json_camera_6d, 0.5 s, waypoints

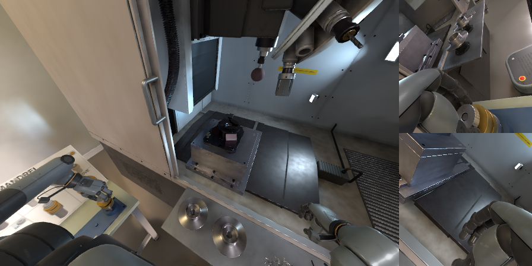R 383 325 479, 1 76 65, 34 -61 71, 30, tips 17 23 124, 26 70 125, 6 70 124, -15 71 121. L -477 317 646, 0 76 65, -100 2 -2, 33, tips 18 -21 123, 26 -70 125, 6 -71 125, -14 -42 56. Base. Head 20 40. Camera 795, 0 -77 -64
{"right": {"position": [0.383, 0.325, 0.479], "rotation": [-0.939, -0.218, 0.267, 0.344, -0.610, 0.714], "gripper": 0.030, "thumb": [0.017, 0.023, 0.124], "index": [0.026, 0.070, 0.125], "middle": [0.006, 0.070, 0.124], "ring": [-0.015, 0.071, 0.121]}, "left": {"position": [-0.477, 0.317, 0.646], "rotation": [0.030, 0.647, -0.762, -1.000, 0.023, -0.020], "gripper": 0.033, "thumb": [0.018, -0.021, 0.123], "index": [0.026, -0.070, 0.125], "middle": [0.006, -0.071, 0.125], "ring": [-0.014, -0.042, 0.056]}, "base": [0.000, 0.000, 0.000], "head": [0.351, 0.699]}

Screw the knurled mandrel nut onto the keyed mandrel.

{"right": {"position": [0.383, 0.325, 0.479], "rotation": [-0.939, -0.218, 0.267, 0.344, -0.610, 0.714], "gripper": 0.030, "thumb": [0.017, 0.024, 0.124], "index": [0.026, 0.071, 0.125], "middle": [0.006, 0.070, 0.125], "ring": [-0.015, 0.071, 0.121]}, "left": {"position": [-0.477, 0.316, 0.646], "rotation": [0.501, 0.556, -0.663, -0.865, 0.324, -0.383], "gripper": 0.049, "thumb": [0.017, -0.013, 0.123], "index": [0.027, -0.080, 0.125], "middle": [0.006, -0.078, 0.125], "ring": [-0.014, -0.041, 0.060]}, "base": [0.000, 0.000, 0.000], "head": [0.349, 0.698]}
